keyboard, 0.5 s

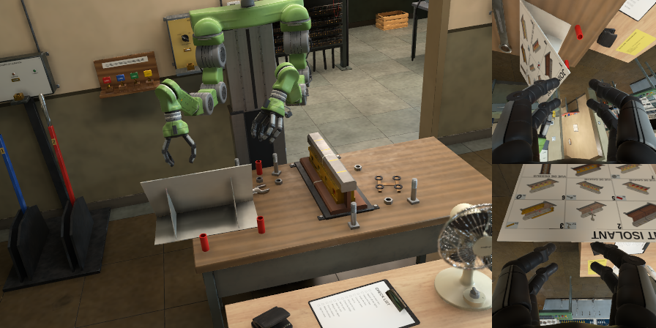R -331 776 1481, 5 95 -30, 99 0 17, 54, tips 18 -35 147, 18 35 147, -18 35 147, -18 -35 147. L -24 748 1547, -45 75 -48, 58 -16 -80, 44, tips 19 30 146, 18 -30 146, -18 -29 146, -18 30 147. Base. Camera 1099, -6 48 87, 99 12 0

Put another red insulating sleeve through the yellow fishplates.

R> x1 L> a11 f3 s66 i18 q31 j25
